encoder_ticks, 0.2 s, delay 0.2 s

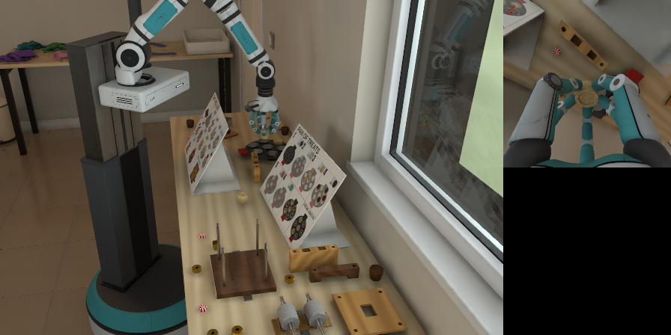R joints -25 37 110 0 33 -81, 512 212 1029, 0 0 -100, -29 96 -1, 35, tips 0 -26 146, 24 -7 146, 15 21 146, -15 21 146, -25 -8 146. Torso joints 872. Base. Camera 1236 -1414 1773, -39 80 -46, 90 43 0
1762,2467,3298,2043,2426,1124,35,0,-26,146,24,-7,146,15,21,146,-15,21,146,-25,-8,146,872,0,0,2048

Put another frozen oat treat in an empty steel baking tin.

1644,2534,3244,2050,2411,1235,21,0,-23,145,18,-6,144,11,15,143,-10,15,143,-18,-4,143,872,0,0,2048
